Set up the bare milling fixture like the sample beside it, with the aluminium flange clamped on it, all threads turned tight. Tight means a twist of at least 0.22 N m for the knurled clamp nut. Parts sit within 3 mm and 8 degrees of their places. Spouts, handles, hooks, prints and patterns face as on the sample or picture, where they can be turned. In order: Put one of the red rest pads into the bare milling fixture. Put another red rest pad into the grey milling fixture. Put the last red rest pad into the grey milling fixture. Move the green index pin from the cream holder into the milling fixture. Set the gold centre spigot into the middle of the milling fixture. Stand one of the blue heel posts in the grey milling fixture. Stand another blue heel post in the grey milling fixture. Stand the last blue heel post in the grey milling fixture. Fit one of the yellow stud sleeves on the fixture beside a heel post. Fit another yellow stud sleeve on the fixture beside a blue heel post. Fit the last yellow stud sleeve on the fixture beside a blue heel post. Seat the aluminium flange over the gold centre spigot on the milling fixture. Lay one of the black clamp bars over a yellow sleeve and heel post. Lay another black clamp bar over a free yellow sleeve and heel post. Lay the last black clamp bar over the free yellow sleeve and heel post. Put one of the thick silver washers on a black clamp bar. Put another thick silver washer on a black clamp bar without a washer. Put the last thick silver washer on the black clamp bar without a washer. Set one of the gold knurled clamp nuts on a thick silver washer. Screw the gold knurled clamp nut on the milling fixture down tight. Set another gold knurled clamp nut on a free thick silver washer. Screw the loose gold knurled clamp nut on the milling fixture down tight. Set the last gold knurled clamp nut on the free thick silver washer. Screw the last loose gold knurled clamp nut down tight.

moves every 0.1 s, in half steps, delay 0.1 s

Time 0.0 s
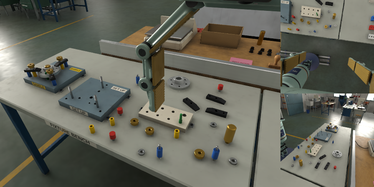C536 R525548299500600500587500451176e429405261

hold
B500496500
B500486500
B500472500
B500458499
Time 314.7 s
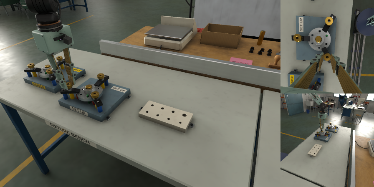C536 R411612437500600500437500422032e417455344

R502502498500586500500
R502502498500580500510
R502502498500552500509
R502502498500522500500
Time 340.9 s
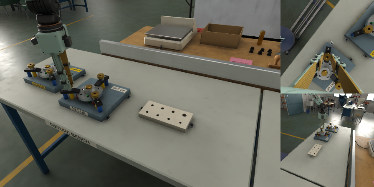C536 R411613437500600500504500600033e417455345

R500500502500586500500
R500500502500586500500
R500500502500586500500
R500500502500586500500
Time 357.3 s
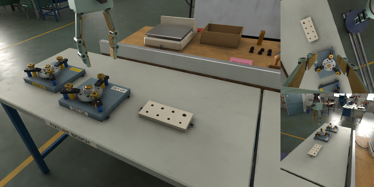C536 R459572414500600500416500446090e441428314

hold
hold
hold
hold
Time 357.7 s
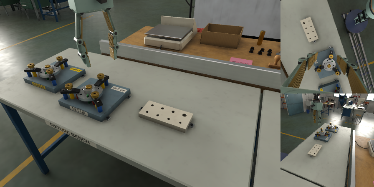C536 R459572414500600500416500446090e441428314

done
